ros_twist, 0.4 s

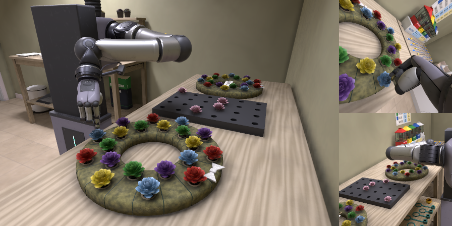R -341 -326 941, 0 0 -100, -82 -57 0, 0, tips 18 37 68, 14 41 105, 5 36 63, -8 33 55. Base. Camera -699 -695 1177, 84 38 -39, 41 -91 1

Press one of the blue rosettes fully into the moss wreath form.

twist: {linear: {x: 0.004, y: 0.005, z: -0.058}, angular: {x: 0.00, y: -0.01, z: 0.01}}
gripper: {position: 0.000}
thumb: {thumb_x: 0.000, thumb_y: 0.000, thumb_z: 0.000}
index: {index_x: 0.000, index_y: 0.000, index_z: 0.000}
middle: {middle_x: 0.000, middle_y: 0.000, middle_z: 0.000}
ring: {ring_x: 0.000, ring_y: 0.000, ring_z: 0.000}
cmd_vel: {linear: {x: 0.000, y: 0.000}, angular: {z: 0.000}}
